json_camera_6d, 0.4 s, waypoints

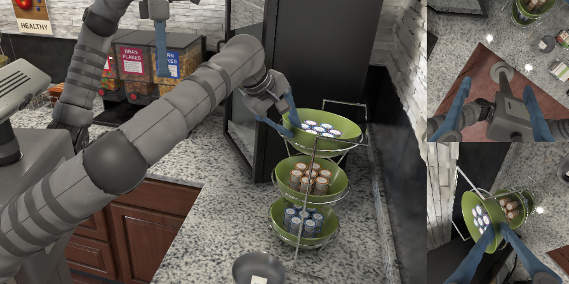R 193 -34 864, 55 55 63, -69 73 -3, 11. L -132 -202 900, 0 87 50, 17 49 -85, 124. Camera 810, 0 -87 -50
{"right": {"position": [0.193, -0.034, 0.864], "rotation": [0.473, 0.417, -0.776, -0.688, 0.726, -0.029], "gripper": 0.011}, "left": {"position": [-0.132, -0.202, 0.900], "rotation": [0.985, -0.082, 0.150, 0.171, 0.491, -0.854], "gripper": 0.124}}

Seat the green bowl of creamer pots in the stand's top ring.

{"right": {"position": [0.194, -0.035, 0.864], "rotation": [0.472, 0.417, -0.777, -0.685, 0.728, -0.026], "gripper": 0.026}, "left": {"position": [-0.132, -0.202, 0.900], "rotation": [0.985, -0.082, 0.150, 0.171, 0.490, -0.854], "gripper": 0.124}}
